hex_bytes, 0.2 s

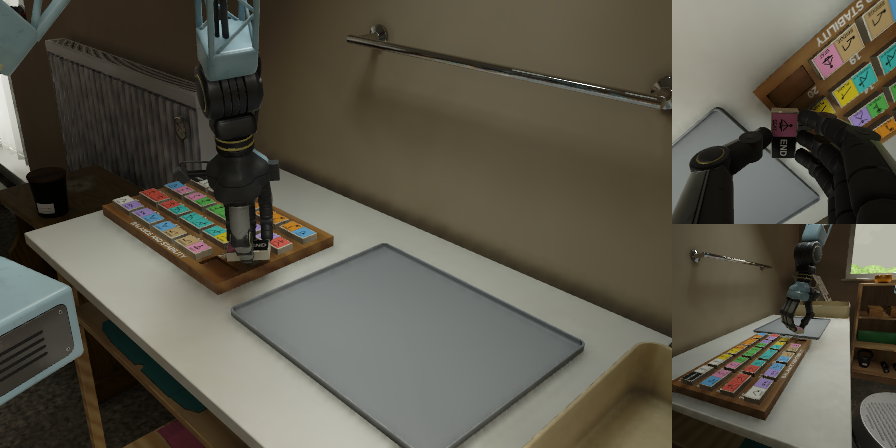R -145 523 999, 4 99 14, -2 -14 99, 31, tips 0 -28 176, 30 26 178, 0 26 178, -30 27 178. Camera 1365, 1 44 90, 100 -1 0

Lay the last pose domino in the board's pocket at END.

8AB8248157FD789A77E5C800800800800800800800800800800800800
